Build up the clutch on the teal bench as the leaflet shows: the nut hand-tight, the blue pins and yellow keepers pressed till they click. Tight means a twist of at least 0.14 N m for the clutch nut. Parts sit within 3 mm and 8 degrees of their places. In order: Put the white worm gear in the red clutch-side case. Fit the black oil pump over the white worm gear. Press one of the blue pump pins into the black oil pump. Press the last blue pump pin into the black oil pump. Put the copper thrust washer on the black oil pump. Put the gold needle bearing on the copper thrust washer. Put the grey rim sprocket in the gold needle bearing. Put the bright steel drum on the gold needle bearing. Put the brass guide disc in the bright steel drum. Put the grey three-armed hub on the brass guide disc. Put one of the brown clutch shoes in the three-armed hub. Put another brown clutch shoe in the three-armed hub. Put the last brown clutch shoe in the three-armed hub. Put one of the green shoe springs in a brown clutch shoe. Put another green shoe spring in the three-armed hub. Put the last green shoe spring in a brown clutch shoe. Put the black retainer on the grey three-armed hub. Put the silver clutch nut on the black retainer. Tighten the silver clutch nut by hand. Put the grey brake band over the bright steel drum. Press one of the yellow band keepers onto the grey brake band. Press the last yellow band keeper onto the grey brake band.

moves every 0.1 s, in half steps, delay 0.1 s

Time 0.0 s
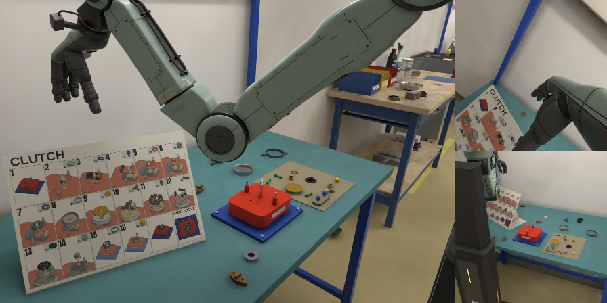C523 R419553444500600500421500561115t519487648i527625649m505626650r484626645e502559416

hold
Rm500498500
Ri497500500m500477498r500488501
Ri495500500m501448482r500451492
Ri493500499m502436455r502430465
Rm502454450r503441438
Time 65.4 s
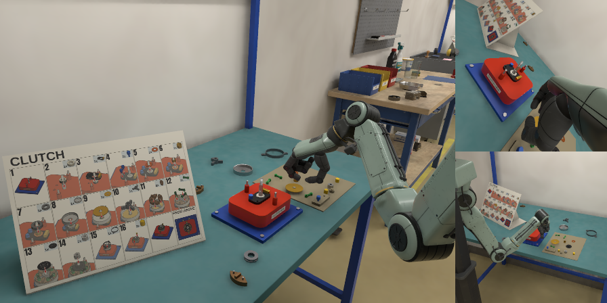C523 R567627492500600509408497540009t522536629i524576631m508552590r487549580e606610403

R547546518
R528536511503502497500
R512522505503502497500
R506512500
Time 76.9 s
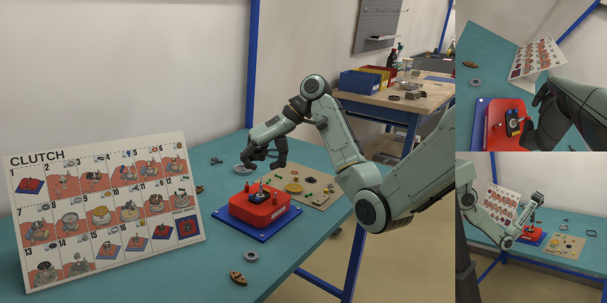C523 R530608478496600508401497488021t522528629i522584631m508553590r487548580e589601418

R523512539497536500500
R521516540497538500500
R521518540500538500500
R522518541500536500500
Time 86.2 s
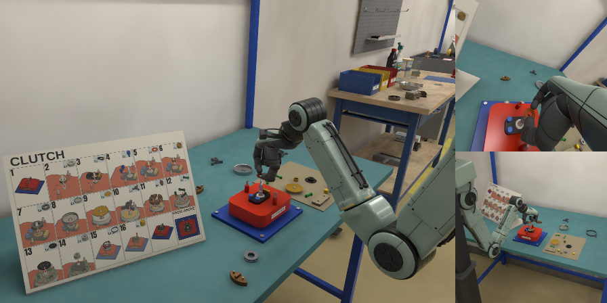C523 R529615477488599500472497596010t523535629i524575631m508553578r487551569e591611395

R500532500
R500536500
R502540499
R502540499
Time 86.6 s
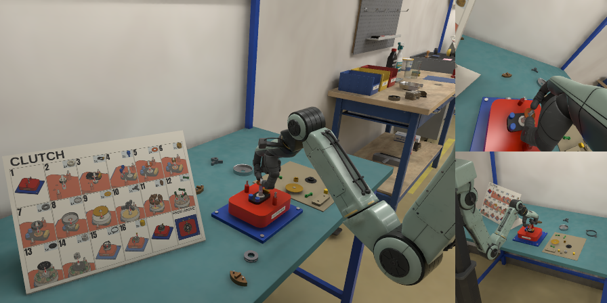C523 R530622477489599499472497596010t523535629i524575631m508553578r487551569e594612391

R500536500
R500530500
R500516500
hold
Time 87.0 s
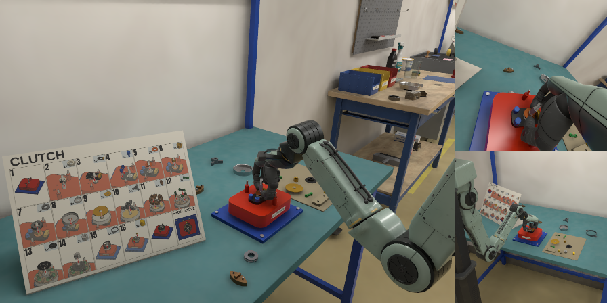C523 R530630477489599499472497596010t523535629i524575631m508553578r487551569e596613389

hold
Rt499502499i501496499
Rt500501500i500499500
Rt500499500i500501500
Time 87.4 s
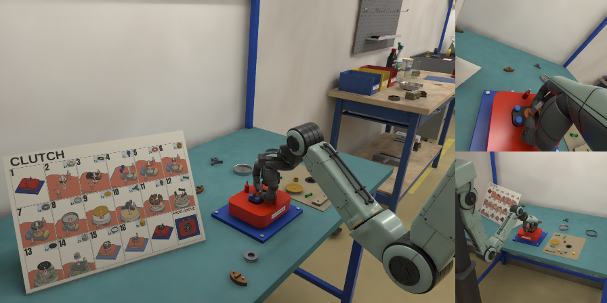C523 R530630477488599500472497596010t522535629i524575631m508553578r487551569e596613389

hold
Rt500498500i500502500
Rt500496500i499505500m500499505r500498504
Rt500497500m500500507r500498507
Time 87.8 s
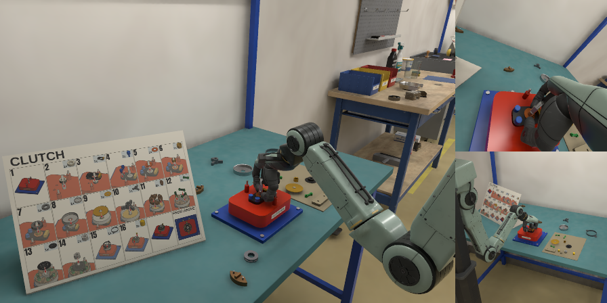C523 R530630477488599500472497596012t522534629i524576631m508553578r487551569e596613389

Ri499504499m500500507r500498508
Rm500500506
hold
hold
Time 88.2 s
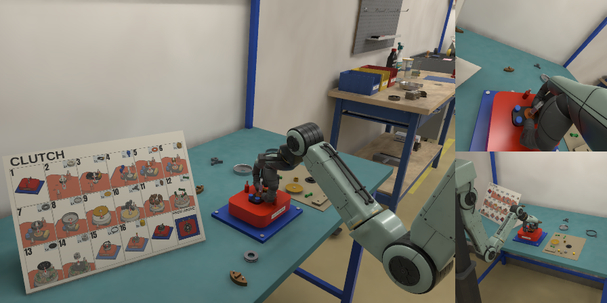C523 R530630477488599500472497596017t522531629i523581630m508552587r487549578e596613389

R500484500
R500464500
R500440500r500500501
R500422503t500502500i500499500m500500501r500500502
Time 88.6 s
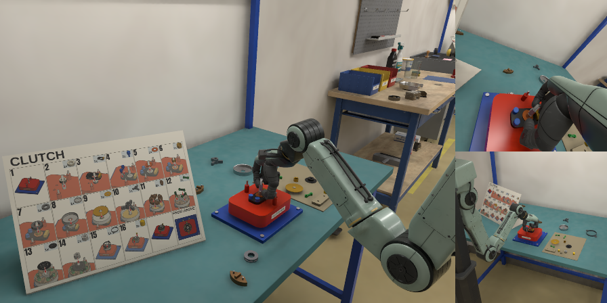C523 R530624477488599500472497596017t522531629i523581630m508552588r487549578e594612391

R509428513499498498500
R520448530499496498500t500504499i500497499m500500499r500500498
R534484552500494500500t500502500i500498500m500500501r500499500
R546516569500492500500t500501500m499500500r500500499
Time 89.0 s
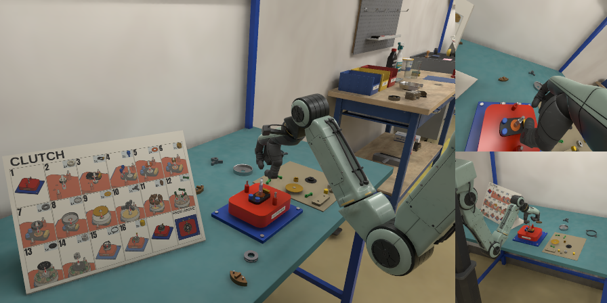C523 R533611482488599500470497595013t522534628i523580630m508552588r487549578e591609400

R552534576498492501500t500499500m500500501r500500502
R555540579500492500500i500499500r500500501
R556544581501492502500t500502499i500497499m500500498r500500498
R558544582501492502500t500501500i500499500m500500501r500500501
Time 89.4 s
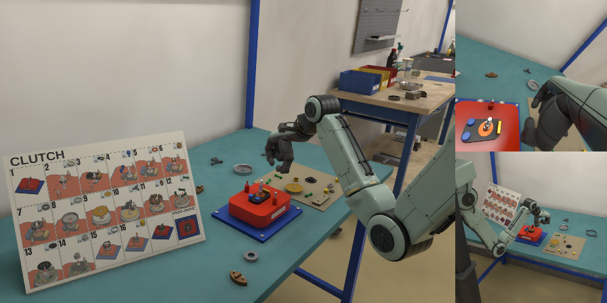C523 R544619499489599498464498593013t522534628i523579630m508552589r487548580e595607407

R558544582503492500500r500500501
R558544582503492500500t500499501i500501501
R556544584501492502500
R555544579501492502500
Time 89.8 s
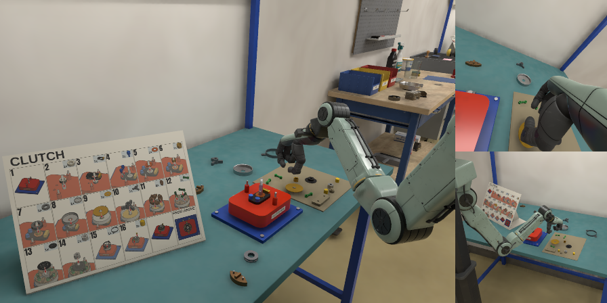C523 R557629518488599497457498590012t522534629i523578631m508552590r487548580e600603418

R547548567503494500500
R536550551503494500500
R519540528
R508528512
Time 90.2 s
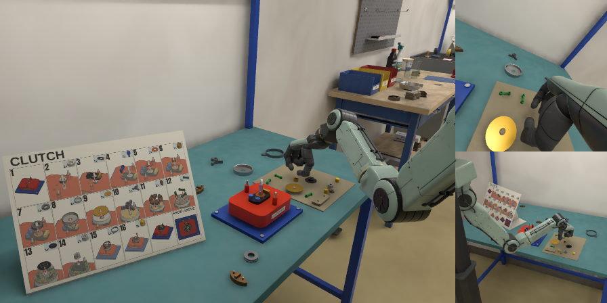C523 R566639531488599496452498588012t522534629i523578631m508552590r487548580e603599426

R500516503
hold
hold
R500500500
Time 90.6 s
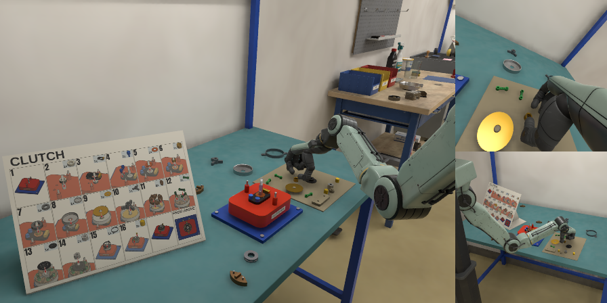C523 R566642532488599497452497588012t522534629i523578631m508552590r487548580e603599426

hold
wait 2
R502508499
R503518500
R503520500
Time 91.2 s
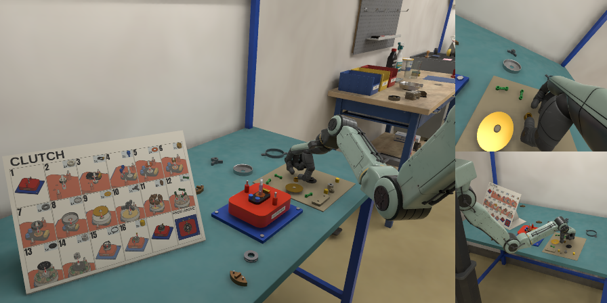C523 R567643532488599497452497588012t522534629i523578631m508552590r487548580e603599425

R500514500
R500508500502500499500
hold
hold
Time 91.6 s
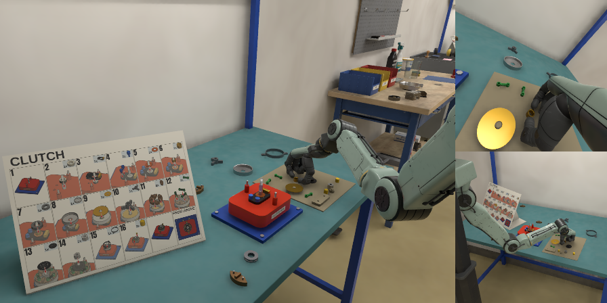C523 R567646533488599497452497588012t522534629i523578631m508552590r487548580e603599425

Rt500502500i500498500
Rt500505500i500495500
hold
Ri501495500
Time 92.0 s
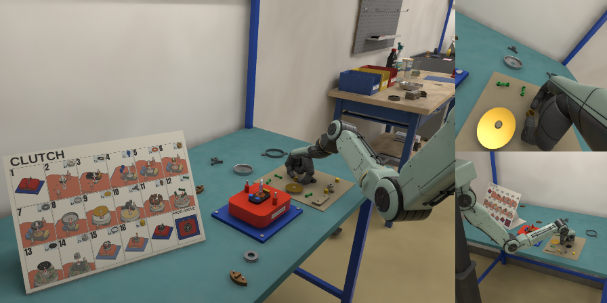C523 R567646533488599497452497588006t522538629i524575631m508552590r487548580e603599425

Ri501495500
Rt500501500i501495500
Rt500498499i500499499m500500499
Rt500501498i500498498m500500497r500500498
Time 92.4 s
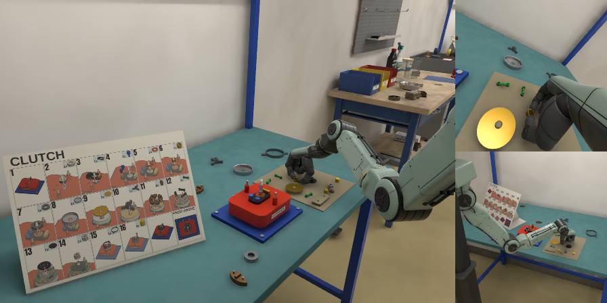C523 R567646533488599497452497588004t522538629i524571631m508552590r487548580e603599425

Rt501504497i501497497m500499496r500500496
Rm500500496
Rt501505499i501495499m500500496r500500496
Rm500500496r500500497
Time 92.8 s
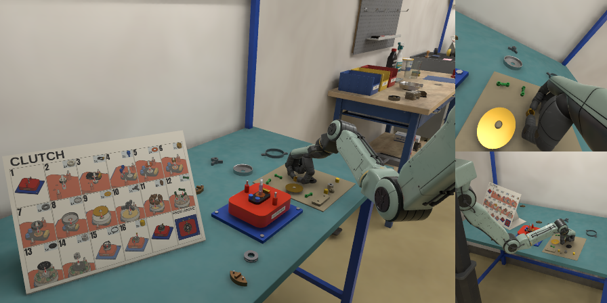C523 R567646533488599497452497588003t523539627i525570630m508552585r487548576e603599425

Rm500500496r500500497
R500498500t500506498i500494497m500500496r500501497
R499484498m500500496r500501497
R497468497m500500496r500501497
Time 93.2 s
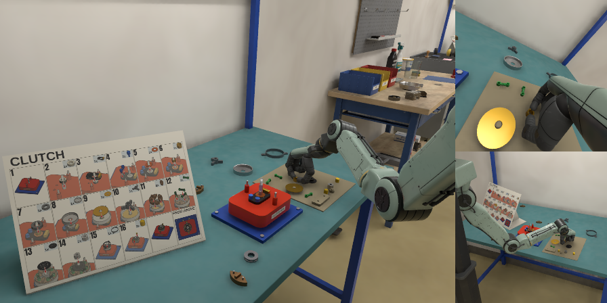C523 R567645532488599497452497588002t522539628i524570630m508552580r487549572e603599425

R487450482500502500500t501506498m500501497r500501497
R474438464500504500500
R460440442499506498500
R449448425497508500500i501494498m500501499r500501498
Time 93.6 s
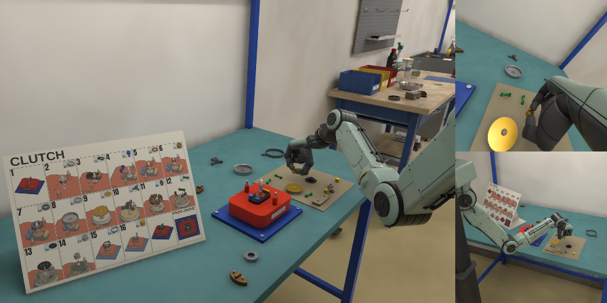C523 R563634527488599498455496589003t522540628i524570630m508553577r487550569e602601422

R445454421498508501500
R442456420498508501500
R441456419497508500500
R442456418497508500500
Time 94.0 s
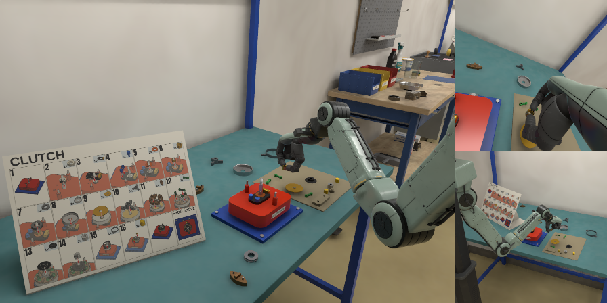C523 R551623509488599499461496592003t522539628i524569631m508554576r487551567e598606412

R444456419497508500500
R444456419497508500500
R445458421497508500500
R446462425497508500500
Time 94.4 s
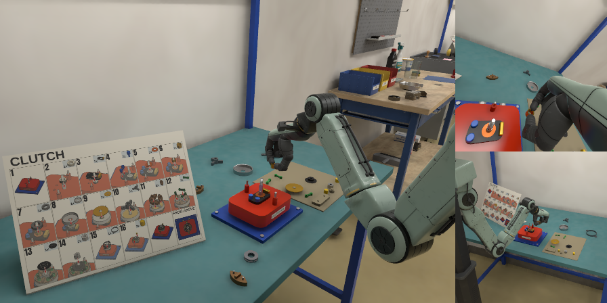C523 R539613491488599499467496594003t522539628i524569631m508554576r487551567e593608404

R454484437499506498500
R465508451499504498500
R480522470497502500500
R491522489498502501500
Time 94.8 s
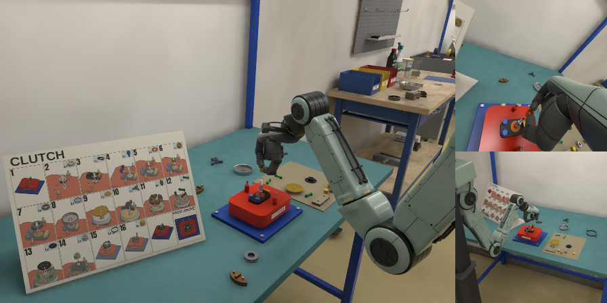C523 R530611478488599500471497596003t522539628i524569631m508554576r487551567e590610398

R499514498
hold
hold
hold
R500500500
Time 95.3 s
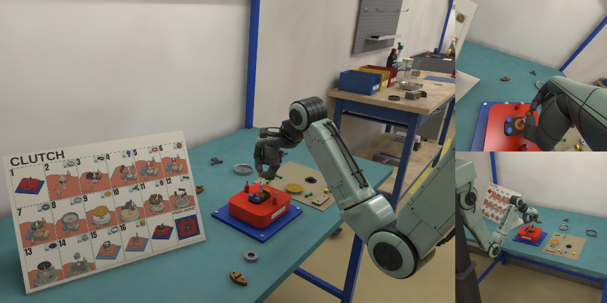C523 R529614478488599499472497596003t522539628i524569631m508554576r487551567e591610396

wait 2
R503504500
R503508500
R503516500
R503524500
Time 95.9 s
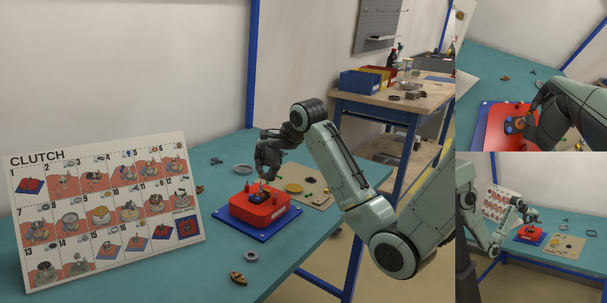C523 R530616478488599499472497596003t522539628i524569631m508554576r487551567e592611395

R500530500
R500534500
R500538500
R500538500
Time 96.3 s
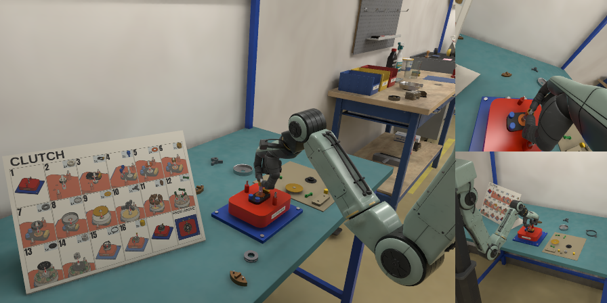C523 R530623478488599499472497596003t522539628i524569631m508554576r487551567e594612391

R502534499
R500526500
R500514500
hold
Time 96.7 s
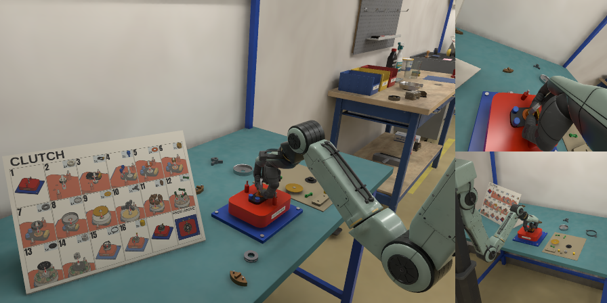C523 R530629478488599499472497596003t522539628i524569631m508554576r487551567e596612389

hold
hold
Rt501503499i501497498
Rt500501500i500499500
Rt500499500i500501500
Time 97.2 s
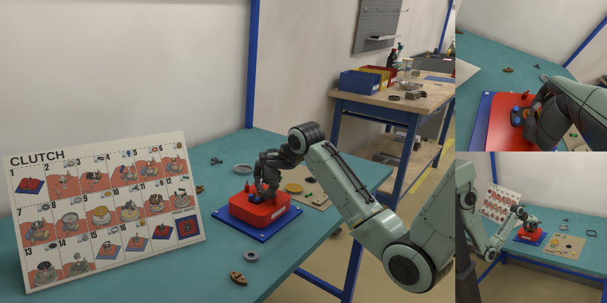C523 R530629478488599499472497596003t523539629i524570631m508554576r487551567e596613389

hold
Rt500499500i500501500
Rt500499500i500501500
Rt500494501i499506499m500500501r500500501
Rt500494501i499508499m500499506r500498506
Rt500497500i499508500m500498509
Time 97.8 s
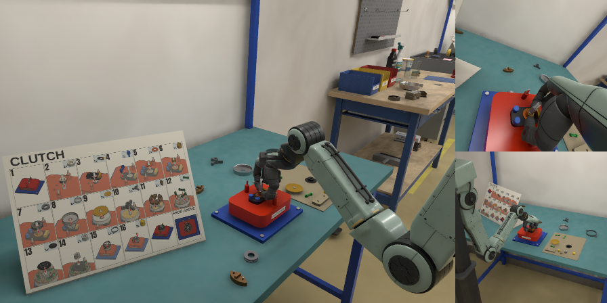C523 R530629478488599499472497596012t522533629i524575630m508553578r487550569e596613389

Rt500501499m500498509r500499506
Rt500503499i499503500m500500507r500499507
Rm500501505
hold
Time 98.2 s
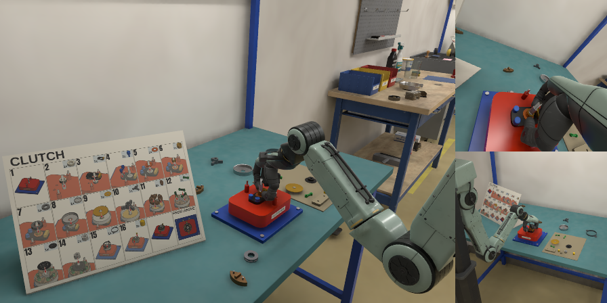C523 R530629478488599499472497596012t522535629i523580630m508552588r487548578e596613389

Ri500499500r500500502
Ri500498501
hold
R500498500i500498500
R500484500i500498500
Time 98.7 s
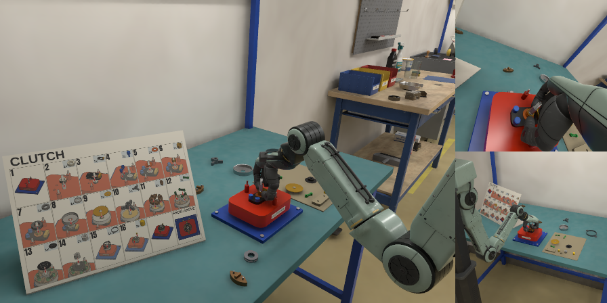C523 R530629478488599499472497596012t522535629i523579631m508553589r487548580e596612389

R500466500i500498500
R500440500
R499422496t500497500i500503500
R495424478500502500500t500493501i499506500
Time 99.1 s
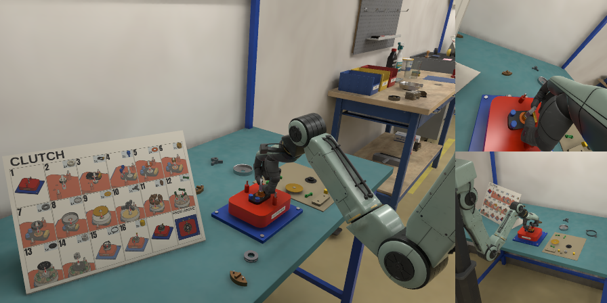C523 R530619478487599500472497596011t522535629i523577631m508553589r487548580e593611393

R490440458499504498500t500490502i499509500
R486474438499508498500t500492501i499507499
R483508422500510500500t500496499
R483538412500510500500i500502500
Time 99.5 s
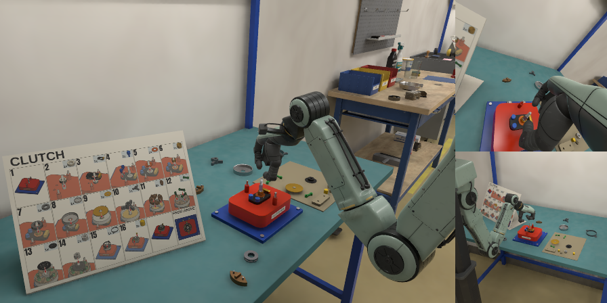C523 R528609469487599500476497597024t522526630i522586631m508553589r487548580e590611393

R481554411499510498500
R483562412497510500500
R482564415498510501500
R482566418500510500500
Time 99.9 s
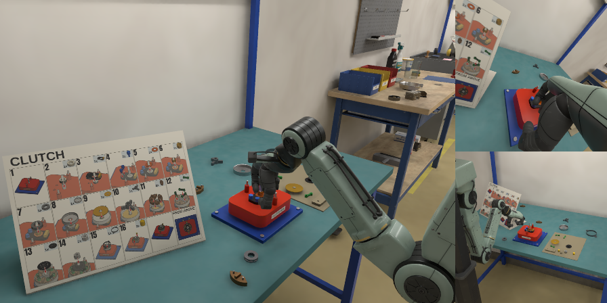C523 R524622447488599502485497599026t522525628i522588631m508553589r487548580e601615376

R485568421499508498500
R488568437497506500500
R491564455498506501500
R495548475
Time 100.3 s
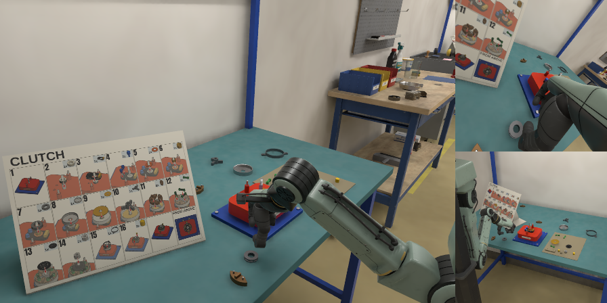C523 R521635433488599503491496600026t522525628i522588631m508553589r487548580e608615372

R499530490
R500512497
hold
R500500500
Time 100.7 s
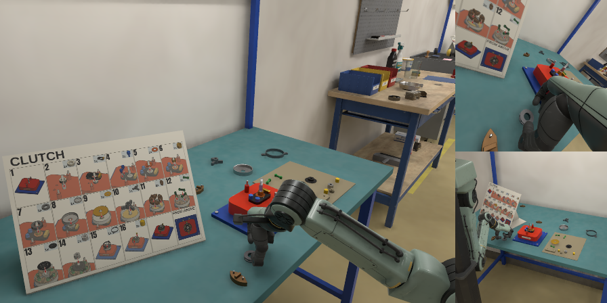C523 R521642429488599503492497600026t522525628i522588631m508553589r487548580e611615370

hold
R500500500
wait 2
R500510500
R497518500
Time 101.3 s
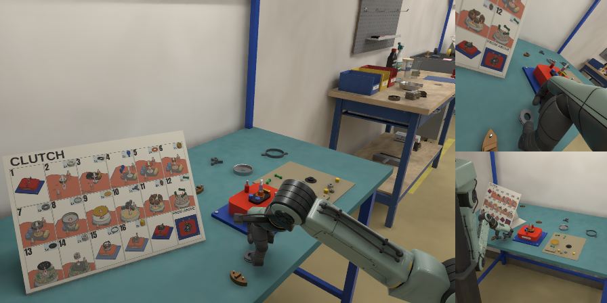C523 R521643429488599502492497600026t522525628i522588631m508553589r487548580e611615370

R499520498
R500516500
hold
hold
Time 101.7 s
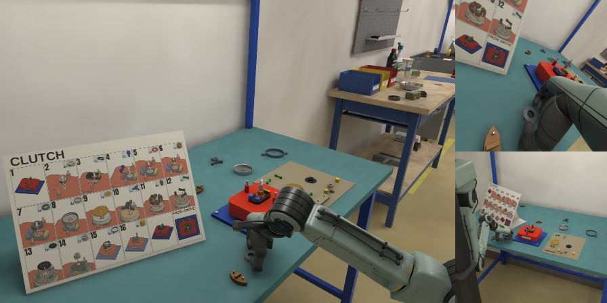C523 R521647429488599502492497600026t522525628i522588631m508553589r487548580e612615370

R500500500t500502500i500498500
Rt500505500i500495500
hold
Ri501495500
Rt500502500i501495500
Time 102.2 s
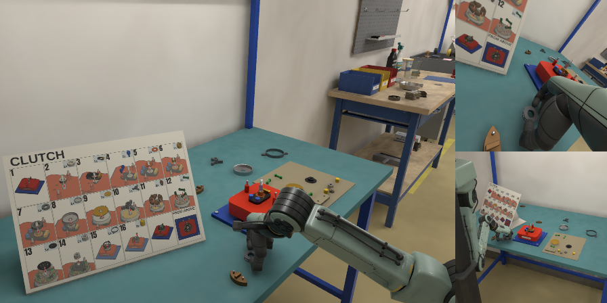C523 R521647429488599502492497600019t522530629i523583631m508553589r487548580e612615370

Ri501495500
Rt500499500i500499500
Rt500500499i500498499m500500499r500500499
Rt500502499i500497498m500500497r500500497
Rm500500496r500500496
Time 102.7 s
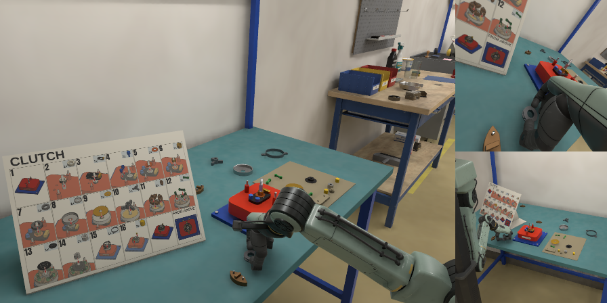C523 R521647429488599502492497600018t522530628i523580630m508553589r487548579e612615370

Rt501503499i501497499m500500496
Rm500500496r500500497
Rm500500496r500501497
Ri500496499
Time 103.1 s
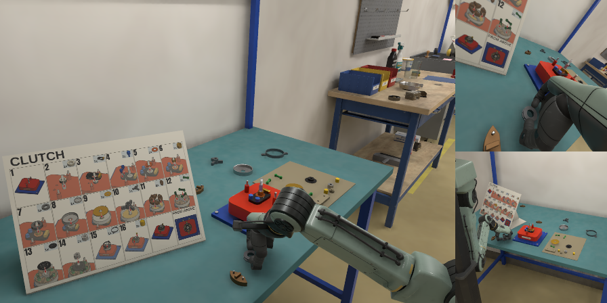C523 R521646429488599502492497600016t523531628i524580630m508553583r487548575e612615370

R500494500t499502499r500501498
R500484500
R500474500
R501464504t500504498i501494498m500500498r500501498
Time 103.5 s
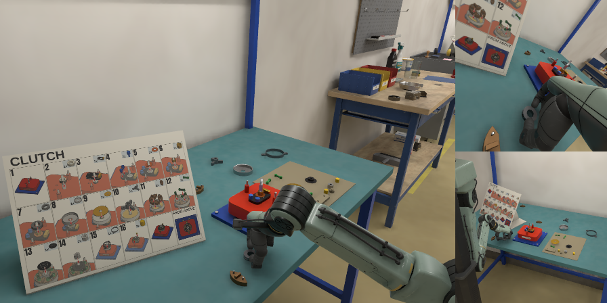C523 R521645429488599502492497600016t523531629i523580630m508553581r487550573e612615370

R503448519500498500500
R506434537500496500500t500505498i501493498m500500497r500501497
R511432562499492498500
R514434578499490498500m500501497r500501497
